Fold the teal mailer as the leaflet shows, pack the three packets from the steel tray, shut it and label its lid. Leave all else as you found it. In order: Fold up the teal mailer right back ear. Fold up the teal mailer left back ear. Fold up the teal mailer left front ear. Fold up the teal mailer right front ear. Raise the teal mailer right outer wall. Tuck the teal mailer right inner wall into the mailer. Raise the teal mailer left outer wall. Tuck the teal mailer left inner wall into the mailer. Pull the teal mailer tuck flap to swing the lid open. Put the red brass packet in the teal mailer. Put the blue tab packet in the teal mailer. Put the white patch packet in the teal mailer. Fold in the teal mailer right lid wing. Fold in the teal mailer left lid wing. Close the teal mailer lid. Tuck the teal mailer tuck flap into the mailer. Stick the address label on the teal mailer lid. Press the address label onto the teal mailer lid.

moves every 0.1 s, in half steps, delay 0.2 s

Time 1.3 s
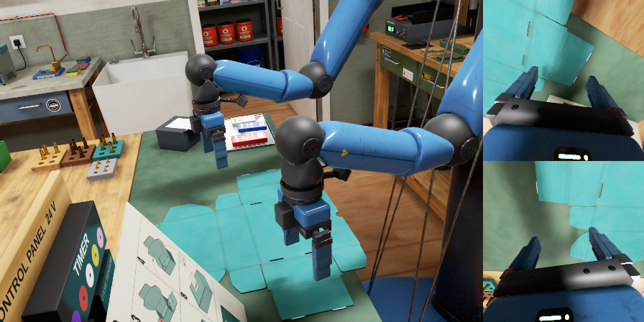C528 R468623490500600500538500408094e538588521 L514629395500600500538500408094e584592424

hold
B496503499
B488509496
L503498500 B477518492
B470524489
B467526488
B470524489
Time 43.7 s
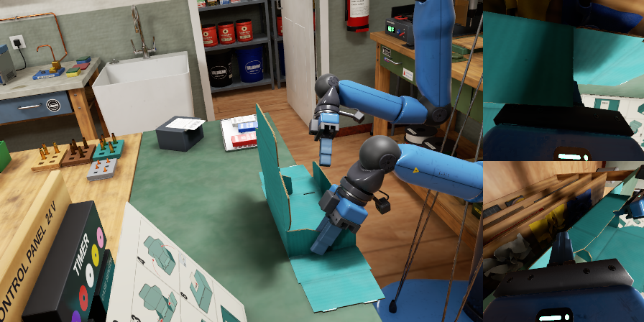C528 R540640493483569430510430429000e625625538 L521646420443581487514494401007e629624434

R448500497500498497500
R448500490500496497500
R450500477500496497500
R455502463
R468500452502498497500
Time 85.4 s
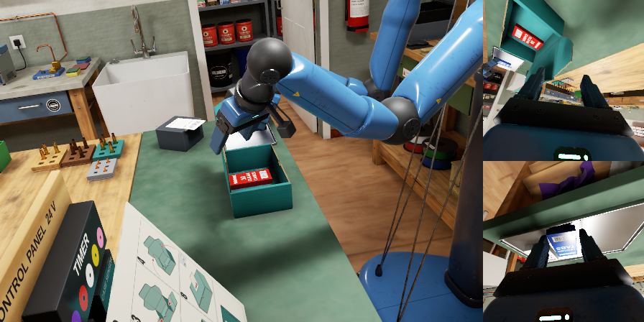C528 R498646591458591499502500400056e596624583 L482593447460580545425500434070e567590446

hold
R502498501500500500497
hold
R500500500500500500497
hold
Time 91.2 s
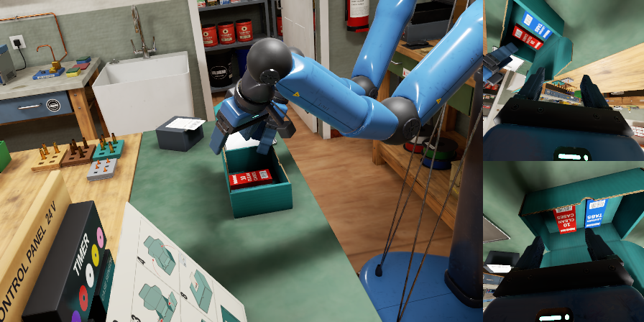C528 R496623509458591494514499401080e576612554 L482593448461580546425500434070e567590446

R496502613
R495502610
R495504610
R497506611
R497506611502502501500
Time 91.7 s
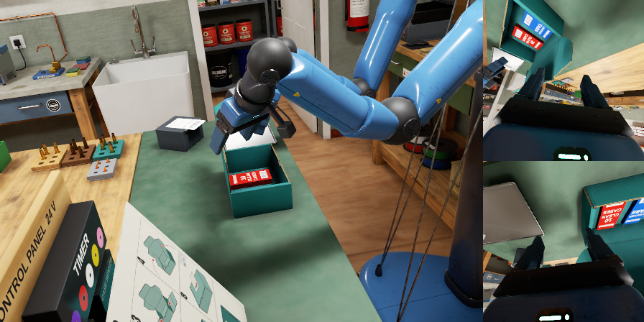C528 R495624540458591494514499401080e580617568 L482593447460580546425500434070e567590446

R497504611
R496504608
R497504611
R497504611
R495504610500502500500
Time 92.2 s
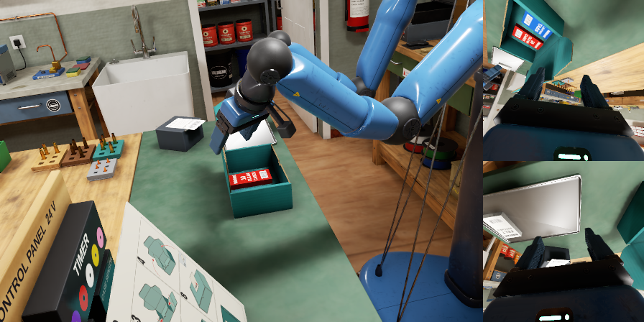C528 R494625571458591494513500401080e583619580 L482593447460580546425500434070e567590446

R496504608
R496504608
R498506602
R499502563
hold
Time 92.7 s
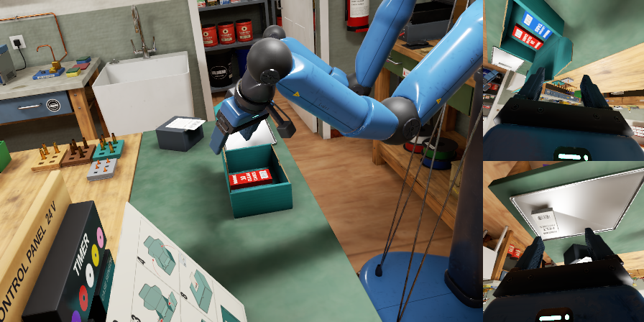C528 R492627602458591494513499401080e581618590 L482593447460580546425500434070e567590446

R500500500
hold
hold
hold
R484526498500502500497
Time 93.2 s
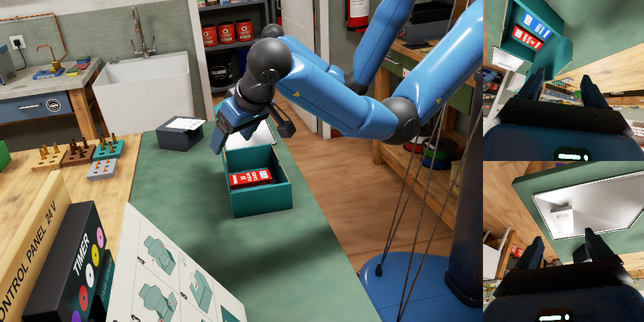C528 R492627607458591494512500401080e581618591 L482593447460580546425500434070e567590446

R469554495500502500496
R465564494500502500500
R466562496502502501497
R478550496
R488534499500502500497
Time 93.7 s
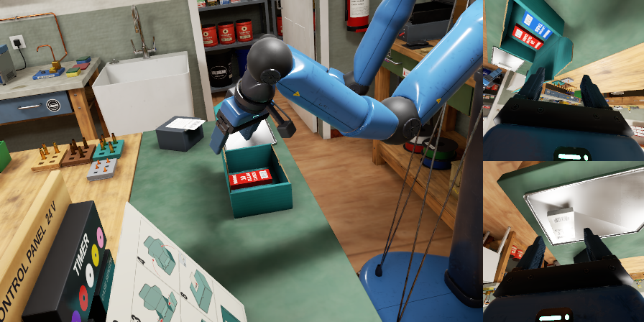C528 R486638606458591495511500401073e581618590 L482593447460580545425500434070e567590446

R496520499
R500510500499500502497
hold
R500500500500500500497
hold
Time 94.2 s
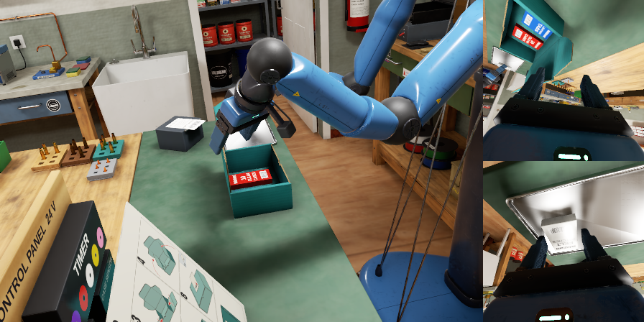C528 R483646606458591495510500401067e581619590 L482593447460580545425500434070e567590446

R500498500502500501497
hold
R502500501500500500497
hold
R500498500500500500497
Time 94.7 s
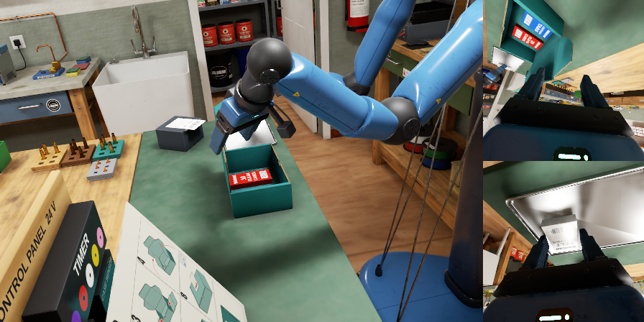C528 R483646606458590496510500401058e582619589 L482593447460580546425500434070e567590446

hold
R500500500500500500497
R500500500
R500500500500500500497
hold
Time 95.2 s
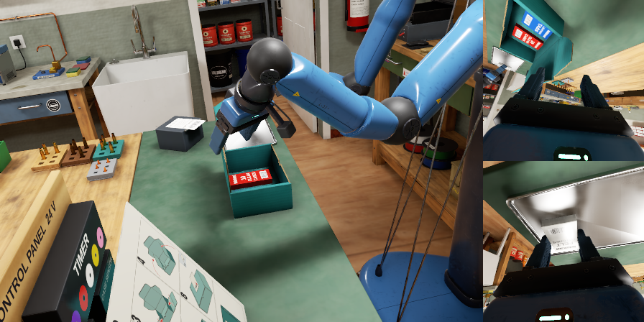C528 R483646606458591496510500401052e582619589 L482593447460580546425500434070e567590446

R501478496
R500438486
R501422464
R503432438500498500500
R503450416
R505466403
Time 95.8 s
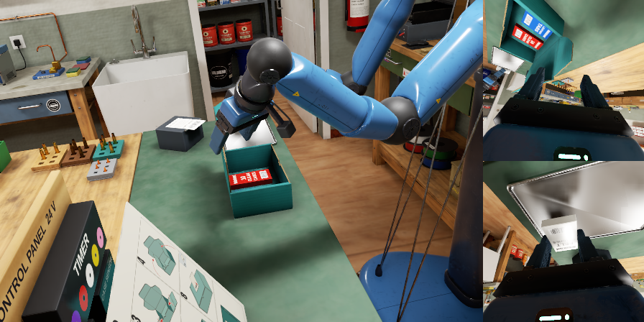C528 R484633600458591496510500401051e578617588 L482593448460580545425500434070e567590447

R507478397
R510488397498498499500
R512492393
R511494395500498500500
R511492395
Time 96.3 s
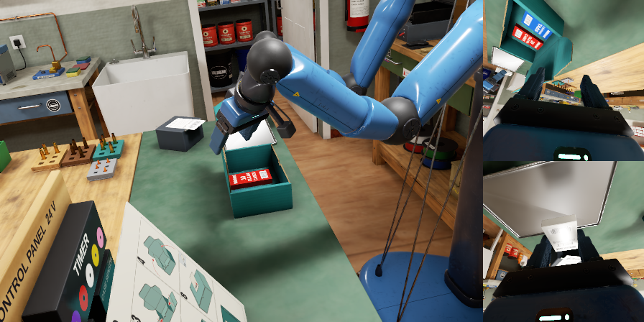C528 R485626572458591495511500401051e577617578 L482593447460580545425500434070e567590446

R512492393
R512494393498498499500
R511492392
R510492394
R507494394499498502500
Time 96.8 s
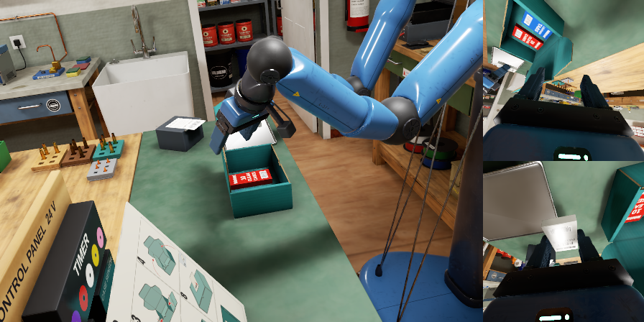C528 R489624542458591495513500401051e576615566 L482593447460580545425500434070e567590446

R501494395
R494498395
R486500396
R481502396
R484502420
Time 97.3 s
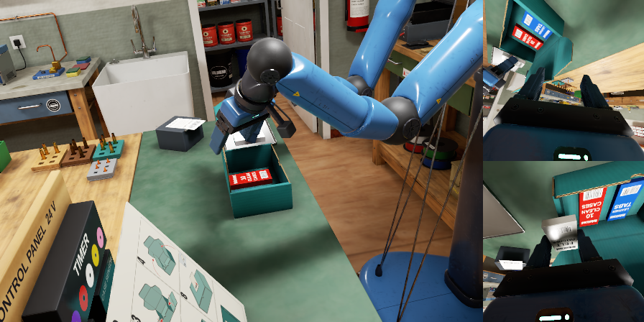C528 R489623512458590495513500401051e572609552 L482593447460580545425500434070e567590447

R494500464
R499498494
hold
hold
hold
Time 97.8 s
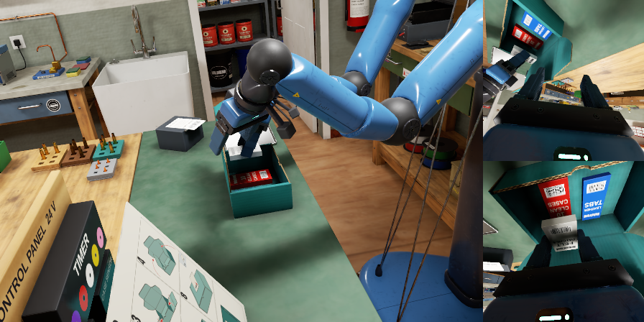C528 R486624499458590494513500401051e569605546 L482593447460580546425500434070e567590446

R498530499
R498558499
R499568502
R499562502
R502548501
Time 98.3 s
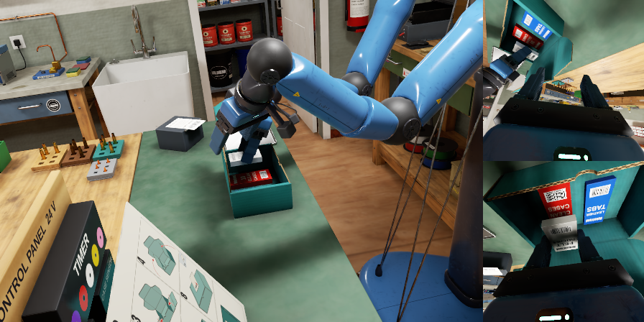C528 R486632499458590494514500401051e571607548 L482593447460580546425500434070e567590446

R502530501500500500513
R501516498
hold
R500498500
hold
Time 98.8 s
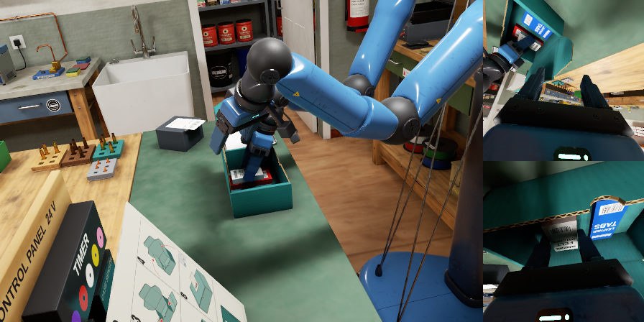C528 R486642499458591494514500401064e573608549 L482593447460580545425500434070e567590446

hold
R502490501500500500506
R504452501
R508414503500498500500
R516408519499488502500
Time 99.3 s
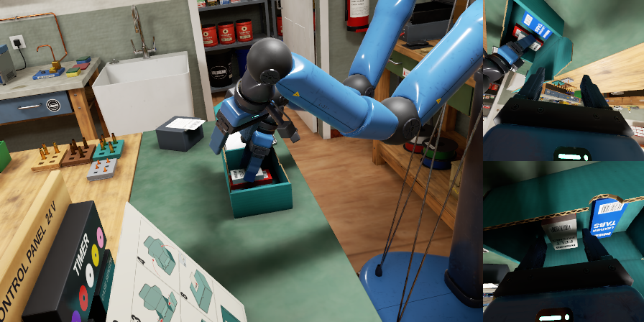C528 R486637499458590494514500401070e572608548 L482593447461580546425500434070e567590446

R520420541498476503500
R507436566497462505500
R490446586494448508500
R482450593493442510500
R480450589494442508500
